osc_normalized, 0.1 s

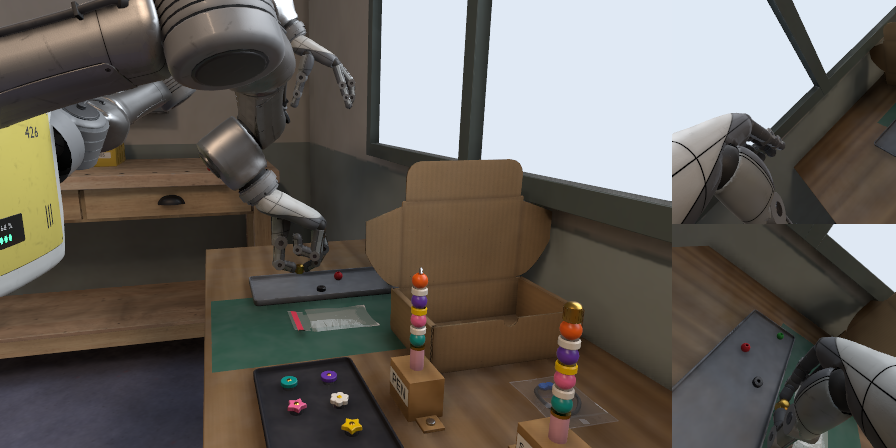R 514 109 56, 0 0 -100, 98 17 0, 1, tips 17 37 122, 19 63 124, 7 47 71, -11 44 63. L 548 461 338, 0 0 -100, -100 0 0, 104, tips 9 10 133, 25 -112 135, 6 -113 135, -11 -113 131. Camera 559 -677 323, 2 97 -23, 100 -2 0

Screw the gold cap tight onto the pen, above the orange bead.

[-0.004, -0.081, 0.125, 0.000, 0.000, 0.000, 1.00, 0.006, 0.005, -0.003, 0.001, -0.009, -0.005, 0.000, 0.000, -0.006, 0.000, 0.005, -0.012, 0.000, 0.000, 0.000, 0.000, 0.000, 0.000, -1.00, 0.000, 0.000, 0.000, 0.000, 0.000, 0.000, 0.000, 0.000, 0.000, 0.000, 0.000, 0.000]
